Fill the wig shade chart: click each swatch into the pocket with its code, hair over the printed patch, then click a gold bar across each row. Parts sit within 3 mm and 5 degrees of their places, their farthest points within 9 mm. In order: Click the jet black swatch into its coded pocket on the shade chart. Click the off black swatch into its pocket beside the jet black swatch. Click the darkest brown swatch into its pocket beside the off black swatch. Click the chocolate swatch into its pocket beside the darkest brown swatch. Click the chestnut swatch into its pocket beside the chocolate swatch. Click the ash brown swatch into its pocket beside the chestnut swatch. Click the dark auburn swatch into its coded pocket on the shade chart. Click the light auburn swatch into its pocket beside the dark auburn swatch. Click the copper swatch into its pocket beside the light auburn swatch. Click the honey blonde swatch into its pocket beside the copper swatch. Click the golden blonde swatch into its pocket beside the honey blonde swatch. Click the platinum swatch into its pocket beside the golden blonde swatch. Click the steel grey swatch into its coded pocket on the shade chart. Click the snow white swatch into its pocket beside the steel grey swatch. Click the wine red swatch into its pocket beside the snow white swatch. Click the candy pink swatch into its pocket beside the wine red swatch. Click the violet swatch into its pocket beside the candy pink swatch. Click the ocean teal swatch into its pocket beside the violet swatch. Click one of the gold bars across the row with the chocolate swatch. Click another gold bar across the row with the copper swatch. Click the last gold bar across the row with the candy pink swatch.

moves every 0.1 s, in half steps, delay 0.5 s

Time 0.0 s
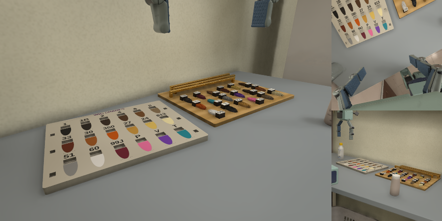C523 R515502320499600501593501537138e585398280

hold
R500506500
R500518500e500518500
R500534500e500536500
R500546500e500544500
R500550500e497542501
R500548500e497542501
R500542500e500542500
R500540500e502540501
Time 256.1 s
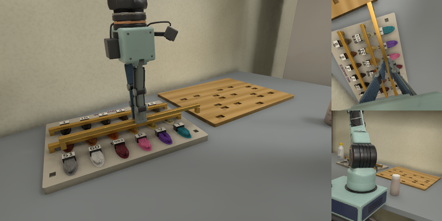C523 R480547350499600501547501412011e560453322

R500508500
R500504500
hold
hold
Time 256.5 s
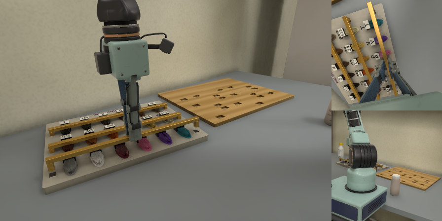C523 R479552344499600500546501411011e559455320

hold
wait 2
R500500500
R498502499
R498504499
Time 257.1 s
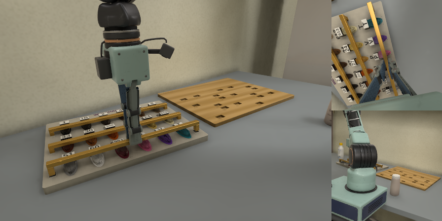C523 R479553343499600500546501411011e559455320

R500506500
R502510501
R502516501
R500514500
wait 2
R500522500
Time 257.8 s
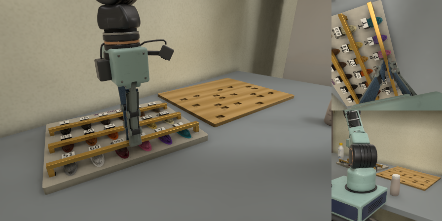C523 R479554344499600500546501411011e559456320

R503538499
R503546499
R502546501
R502536501
R500522500
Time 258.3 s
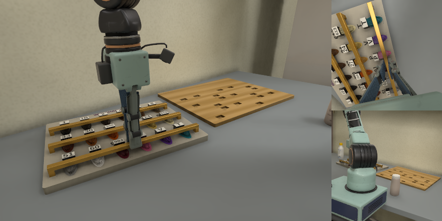C523 R479555344499600501546501411011e558456320

R500510500
R500502500
R500500500
R500498500
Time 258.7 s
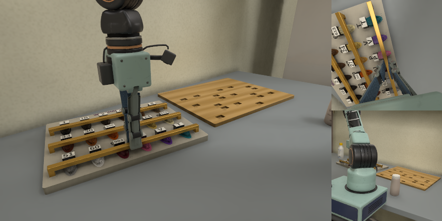C523 R479555343498600500546501411011e558456320

hold
hold
R500500500501500498510
R500500500501500498506
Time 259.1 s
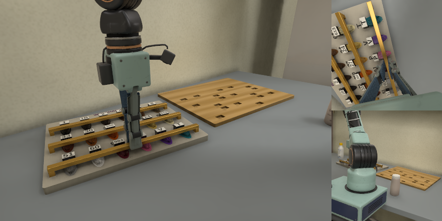C523 R479555343498600500546501411011e559456320

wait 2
R500494500
R500482500
R503470499500500500513
R505460499
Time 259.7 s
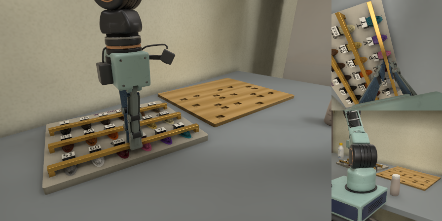C523 R479555343499600500546501411017e558456320

R515456497500500500533
R525458496
R538464494500500500540
R549470491500500500540
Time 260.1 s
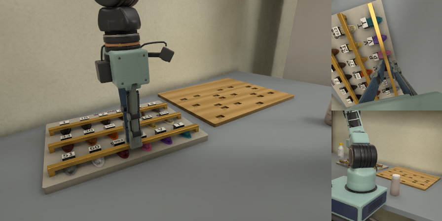C523 R479552343499600500546501411017e559455320

R550478489500500500533
R542488492
R528496495499500497500
R513500498
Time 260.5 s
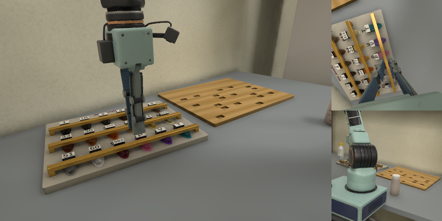C523 R483544343499600500546501411022e565447318

hold
hold
hold
hold
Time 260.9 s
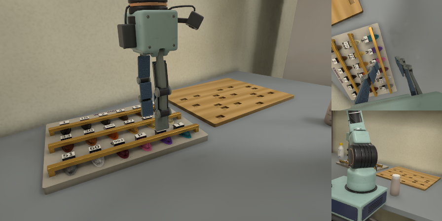C523 R493540341498600500546501411060e573440317

hold
hold
hold
hold
